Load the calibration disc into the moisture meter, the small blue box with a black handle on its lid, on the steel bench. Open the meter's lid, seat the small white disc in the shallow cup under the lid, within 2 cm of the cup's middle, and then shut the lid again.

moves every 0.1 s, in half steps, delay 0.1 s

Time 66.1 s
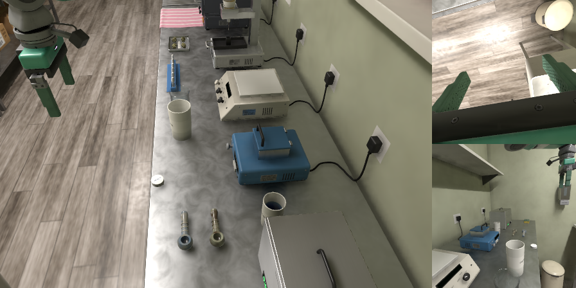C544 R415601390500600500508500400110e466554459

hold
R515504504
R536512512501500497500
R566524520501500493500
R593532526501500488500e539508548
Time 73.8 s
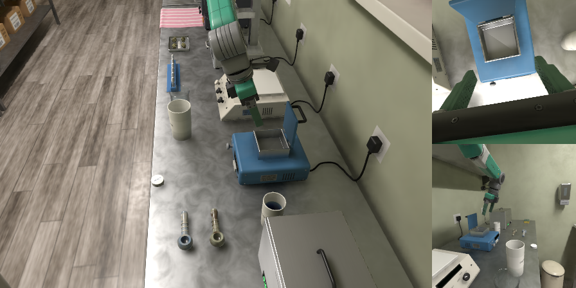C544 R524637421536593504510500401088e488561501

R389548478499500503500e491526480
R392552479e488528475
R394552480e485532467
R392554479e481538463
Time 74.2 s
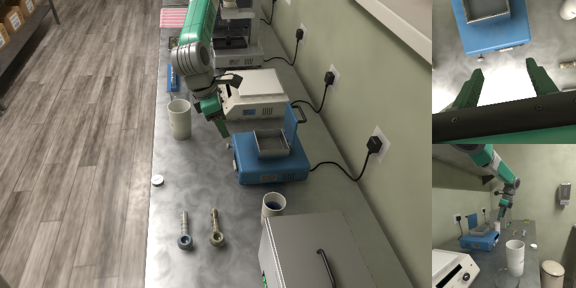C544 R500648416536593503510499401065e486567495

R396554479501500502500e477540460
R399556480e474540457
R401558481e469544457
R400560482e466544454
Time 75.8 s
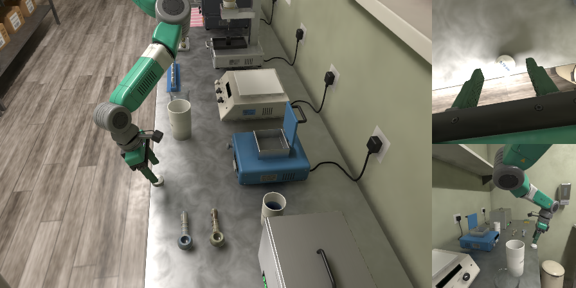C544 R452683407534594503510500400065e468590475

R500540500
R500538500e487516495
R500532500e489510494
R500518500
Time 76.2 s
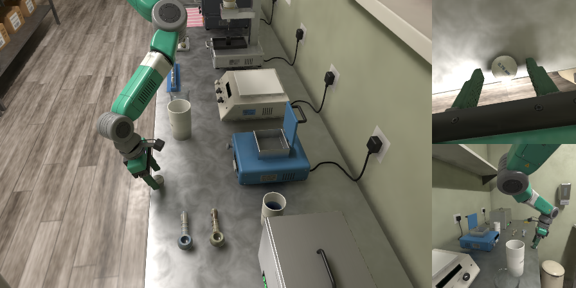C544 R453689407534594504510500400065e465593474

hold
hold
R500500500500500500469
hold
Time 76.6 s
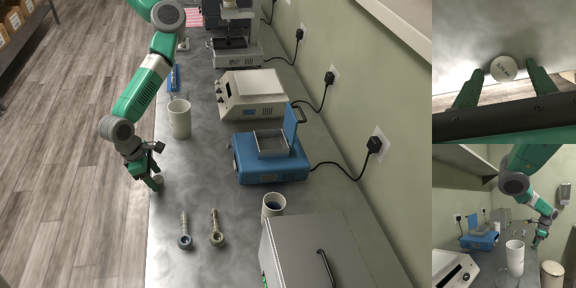C544 R452691407534594503510500400053e465594474

hold
hold
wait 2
R500476500
R503450501
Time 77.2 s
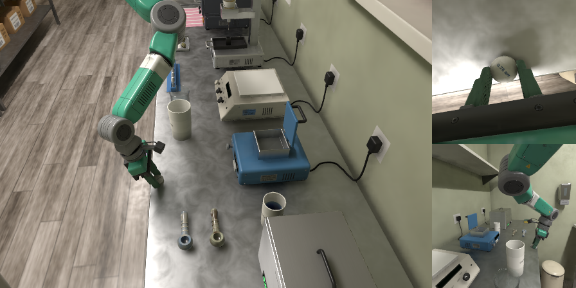C544 R452691407534594504510500400038e464594474

R517430503e533462514
R532424507e539454518
R553422511e544452528
R570426514e543454537
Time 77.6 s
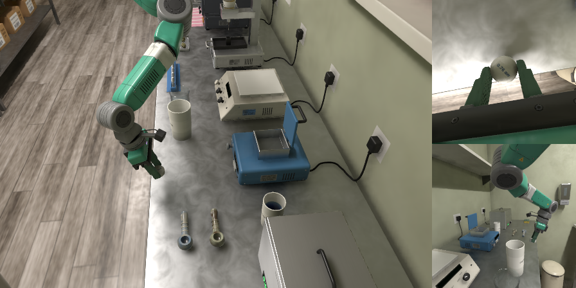C544 R456677408534594503510500400038e473585478

R585436518e541456543
R590446519e538458544
R598454522e534462546
R598458522e529466544
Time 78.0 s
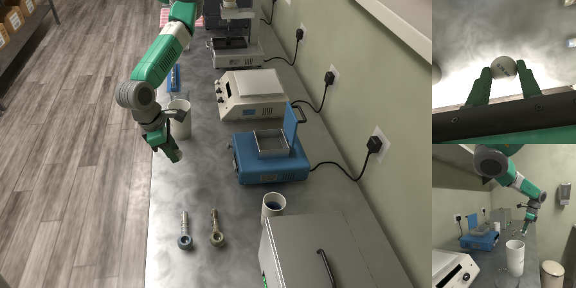C544 R471665411534594503510500400038e479578485

R599464521e524472544
R601466520e521470537
R602470522e518474536
R604474521e514480531
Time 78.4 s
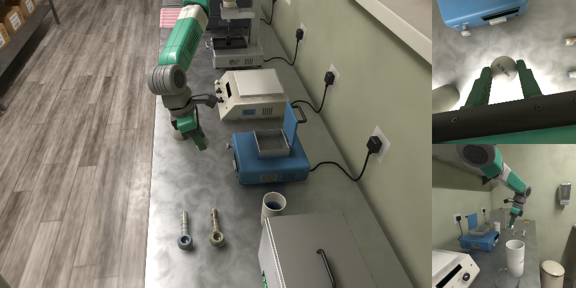C544 R491657416534594504510500400038e484572494

R605480523e511486528
R604482521e508488523
R605488523e506492517
R604494521e502496510
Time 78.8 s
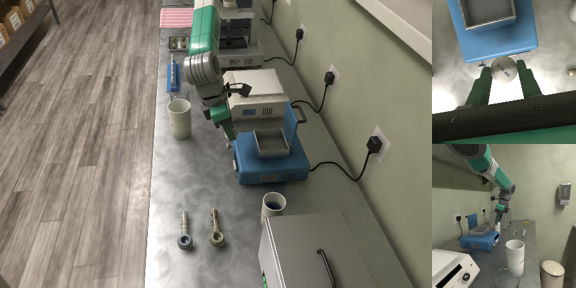C544 R515653421534594504510500400038e487568500

R601504520e498504501
R592514518e495514489
R568524513e492518488
R541528508e492518488
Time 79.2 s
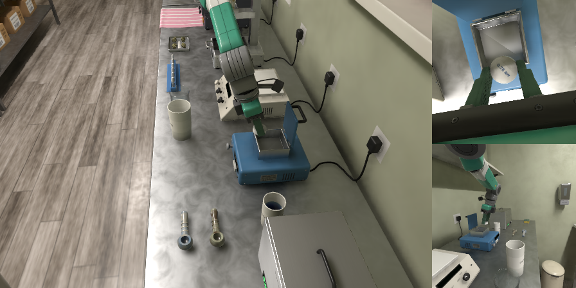C544 R535654425533594504510500401038e486570498

R519520502
hold
hold
hold
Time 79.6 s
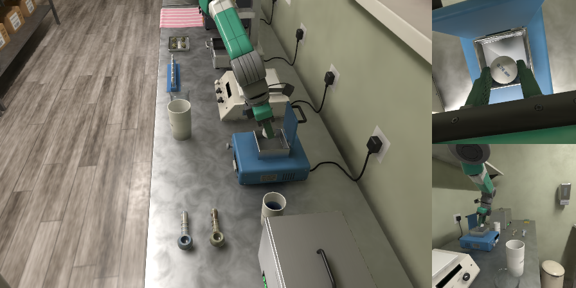C544 R539657425534594503510500400038e485572497

R503520501
R507542501
R506556499
R506556499
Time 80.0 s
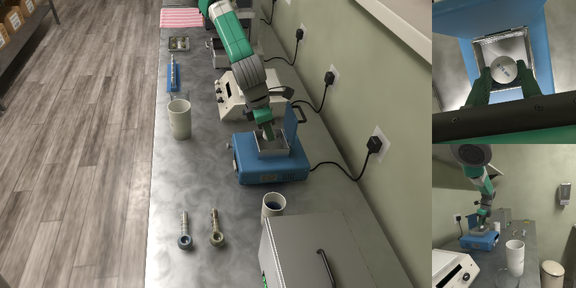C544 R540663426534594504510500400038e483576495

R504548500
R503534501
R502516499
hold
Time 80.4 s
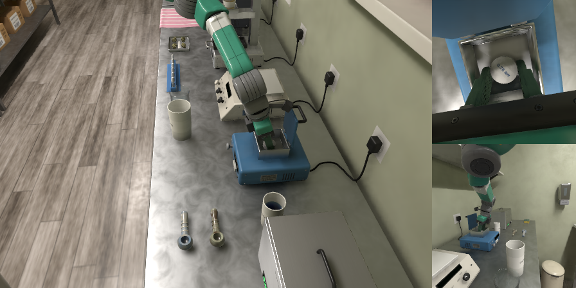C544 R541671426534594504510500400038e481581492

hold
R500502500
hold
R500502500500500500510
R500502500500500500509
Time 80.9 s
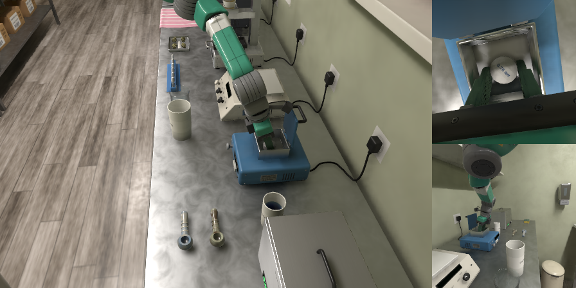C544 R541671426534594504510500400042e481581492

hold
hold
R497486499
R496460500e516470517
R496430500e523452527
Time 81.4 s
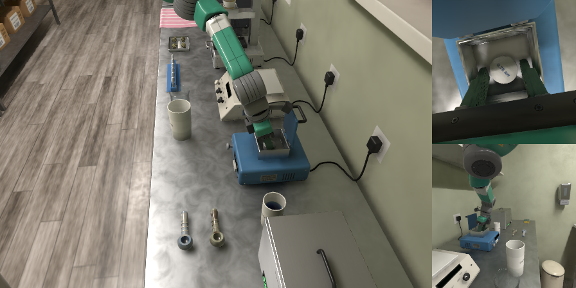C544 R541671425534594504510500400047e481581492

R493410499e525444530
R488398499e524440529
R491394500e521440526
R496394502500500500540e518440520
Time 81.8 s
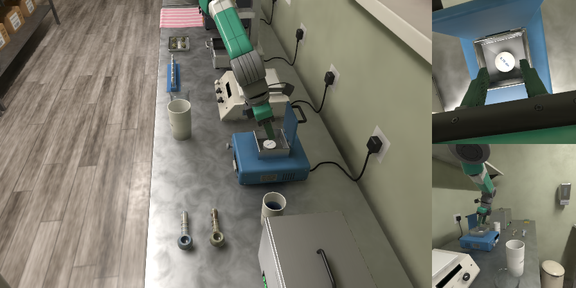C544 R539651425535594503510500400047e487567500

R503396501500500500540e513442518
R514410502500500500540
R525434502500498500535
R537466505
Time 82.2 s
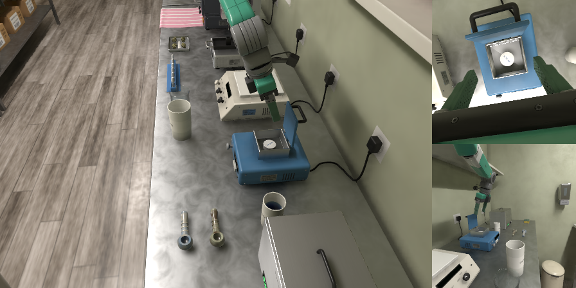C544 R540633425535594503509500400093e489559502

R553496505
R565528508502500499500
R571552507
R567562507
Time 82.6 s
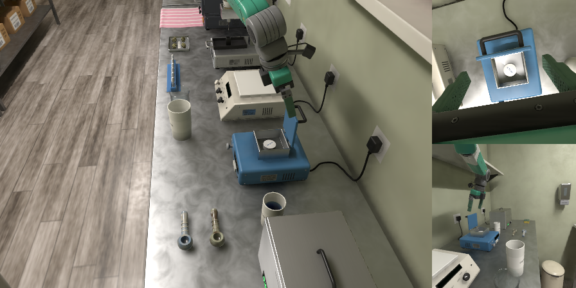C544 R551633427535594504510500401110e487562496

R554558504
R537542503
hold
hold
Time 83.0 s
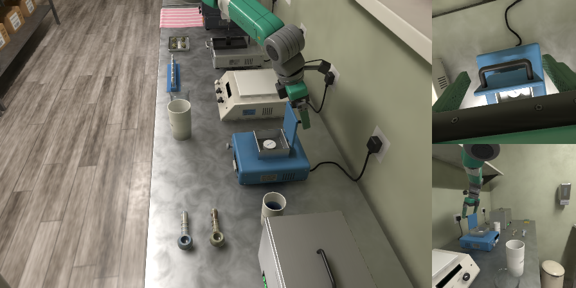C544 R561642428535594504510500401110e483568487

R502500499
R502500499499500498466
hold
R500500500
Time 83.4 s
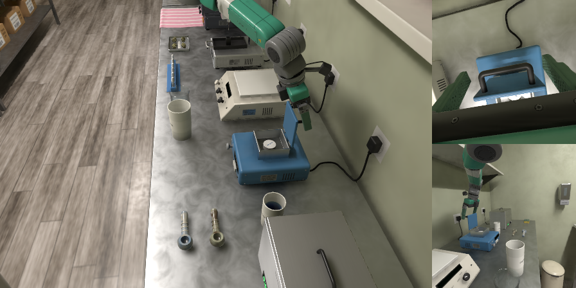C544 R561643428536593504510500401093e482569487

hold
hold
hold
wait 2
R485498500500500496500e514488526
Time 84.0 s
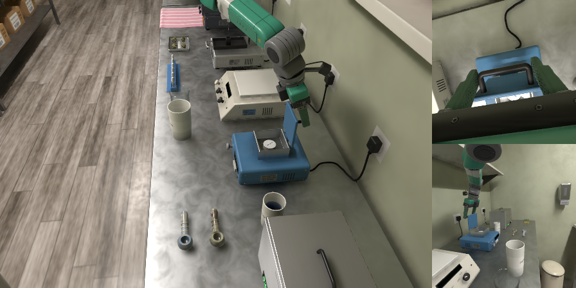C544 R561643427536593504510500401078e482569487

R466496498501500493500e521480546
R446500496501500488500
R435508497502500486500
R432520496502500486500
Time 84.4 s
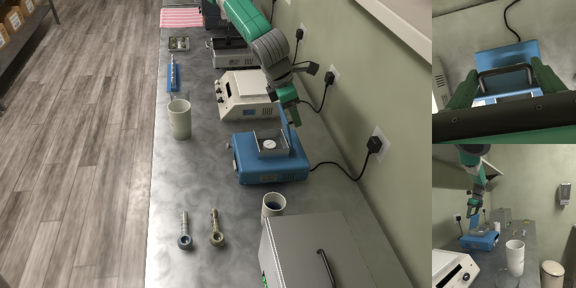C544 R554643427542591504510500401078e486566494

R434530495502500486500
R438542495502500486500e500510504
R446550496502500486500e497516493
R460552498503500488500e493522490
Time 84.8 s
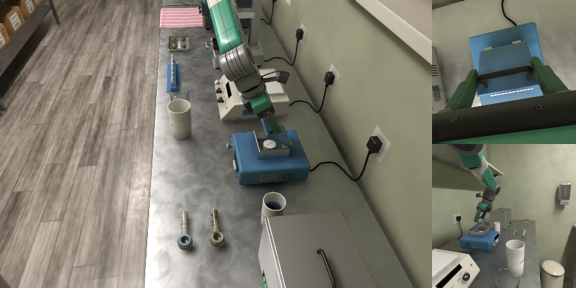C544 R540650425553585505510499400078e487567499

R471548498502500490500e493526484
R482534499502498495500
R489524500
R494514501
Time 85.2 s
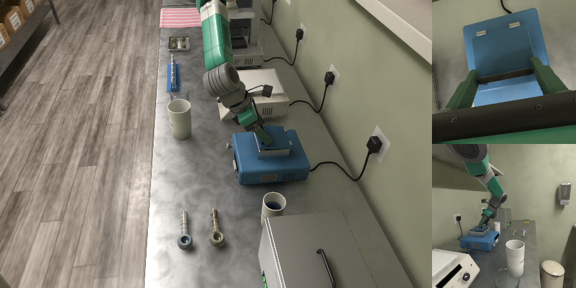C544 R536658425558582506510500400078e486571497

R496508500
R496504502
R496504502
hold
hold
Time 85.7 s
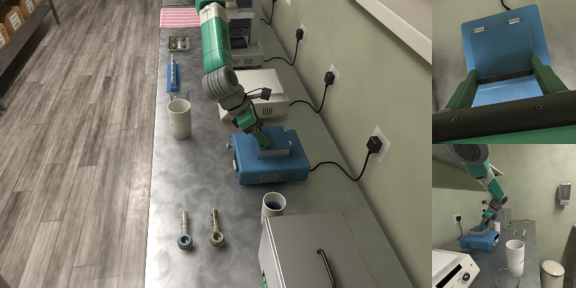C544 R535659425557582506510500400078e485572497

R498500501500500500500
hold
hold
hold
R500500500500500500500
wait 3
R498500501500500500514
hold
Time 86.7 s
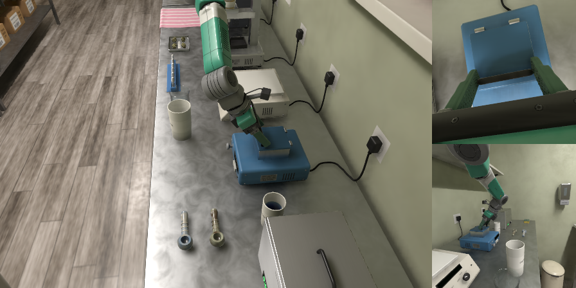C544 R535659425558581506510500400090e485572497

R500500500
hold
R500496500500500500518
R493480499499500503500
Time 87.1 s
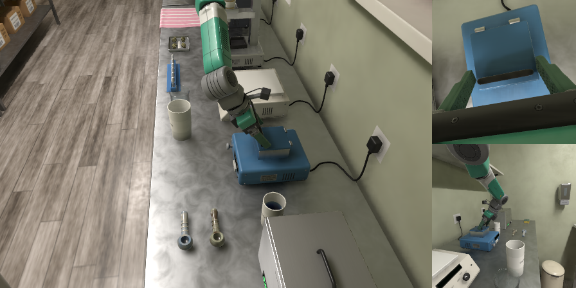C544 R535659425558581506510500400110e485572497

R484460499
R475438498e512460517
R468428497e512452512
R463422495e510450513
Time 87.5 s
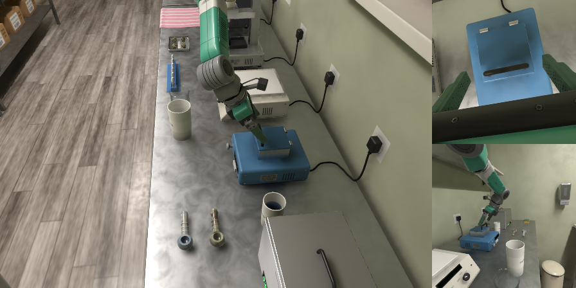C544 R531648425557582505510499400110e488565500

R459428497e508456507
R463440497
R472458497
R484478499
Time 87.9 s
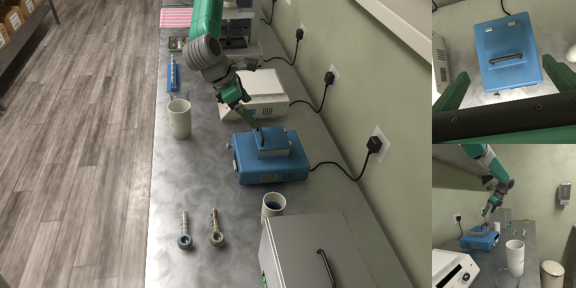C544 R523635424557582505510500400110e489558502

hold
hold
hold
hold
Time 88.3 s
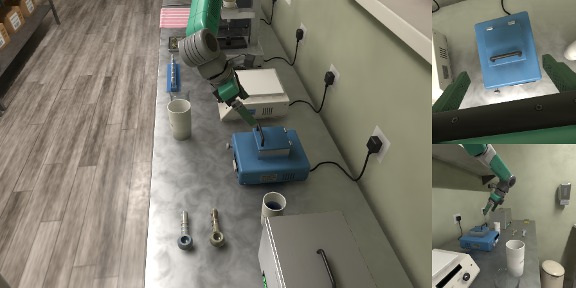C544 R522635424557582505510500400110e489557502

hold
hold
hold
hold
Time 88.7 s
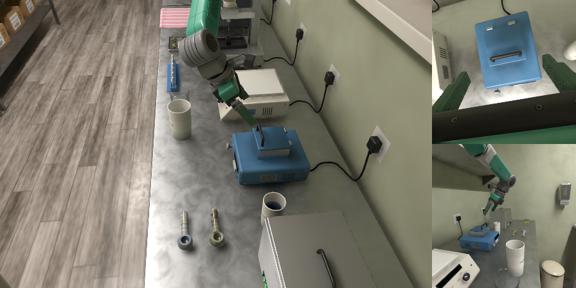C544 R523635424557582505510500400110e489557502

hold
hold
hold
hold
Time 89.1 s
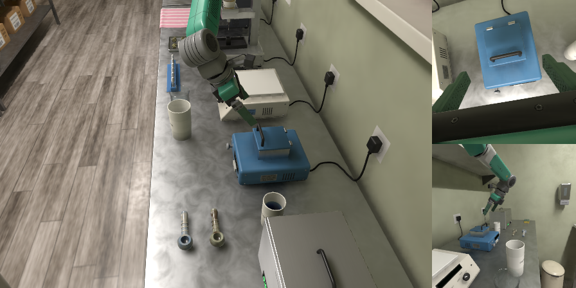C544 R523635424557582505510500400110e489557502

done
